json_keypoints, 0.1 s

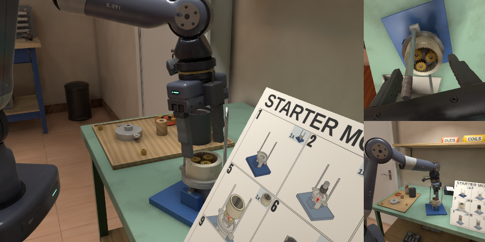R 564 -75 133, 11 -8 -99, 62 79 1, 77. Camera 577 -656 394, -9 93 -35, 100 9 -1
{"arm": {"points": [550.4, -65.5, 252.4, 533.6, -112.6, 133.1, 593.4, -36.7, 133.8]}}

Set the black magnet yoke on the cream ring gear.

{"arm": {"points": [550.2, -65.4, 255.5, 533.5, -112.4, 136.2, 593.3, -36.6, 137.1]}}
